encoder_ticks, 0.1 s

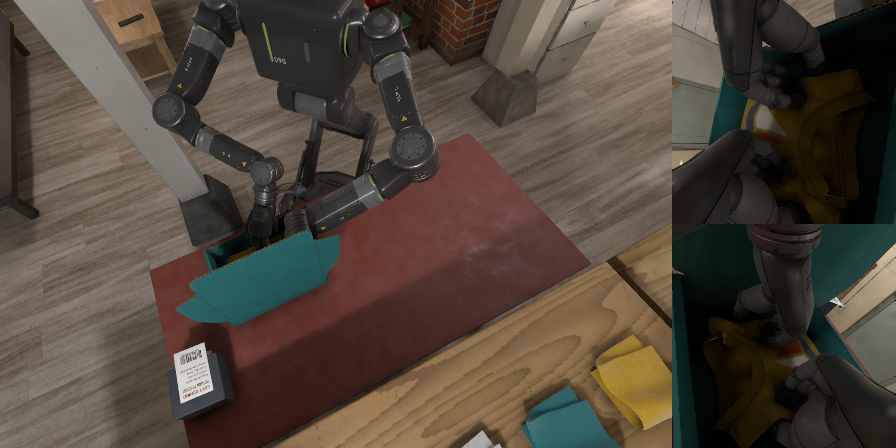R joints 66 8 -97 90 24 -76 92, 462 75 31, 4 5 -100, 100 6 5, 18, tips 15 33 124, 21 66 125, 4 67 125, -12 63 122, -27 64 109. L joints 81 37 -107 83 78 -37 -30, 546 170 33, 26 31 -91, -27 93 24, 31, tips 15 -24 124, 21 -69 126, 4 -70 126, -12 -70 121, -28 -71 110. Torso joints 339. Base. Camera 773 465 932, -42 -23 -88, -40 92 -5
2795,2145,948,3078,2325,1188,3092,18,15,33,124,21,66,125,4,67,125,-12,63,122,-27,64,109,2965,2466,831,2991,2931,1622,1707,31,15,-24,124,21,-69,126,4,-70,126,-12,-70,121,-28,-71,110,339,0,0,2048

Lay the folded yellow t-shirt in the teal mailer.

2803,2146,953,3086,2334,1181,3089,19,15,33,124,21,66,125,4,66,125,-12,63,122,-27,64,109,2971,2468,833,2997,2934,1613,1708,35,15,-23,124,22,-79,127,4,-70,126,-12,-70,121,-28,-72,110,338,0,0,2048
